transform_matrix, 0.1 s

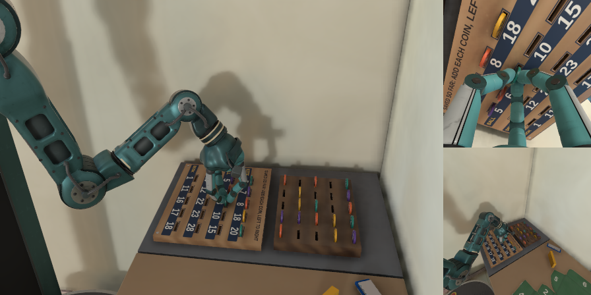R 379 253 36, 2 1 -100, -98 -18 -2, 1, tips 0 -11 153, 7 4 150, -6 4 150. Base. Camera 679 -511 628, -32 81 -49, 94 35 -4
matrix: 0.184 -0.983 0.024 0.379 -0.983 -0.184 0.006 0.253 -0.002 -0.025 -1.000 0.036; gripper: 0.001; thumb: 0.000 -0.011 0.153; index: 0.007 0.004 0.150; middle: -0.006 0.004 0.150
base: 0.000 0.000 0.000

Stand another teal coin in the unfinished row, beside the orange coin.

matrix: 0.184 -0.983 0.024 0.379 -0.983 -0.184 0.007 0.253 -0.002 -0.025 -1.000 0.033; gripper: 0.000; thumb: 0.000 0.007 0.143; index: -0.001 -0.006 0.144; middle: 0.003 -0.007 0.143
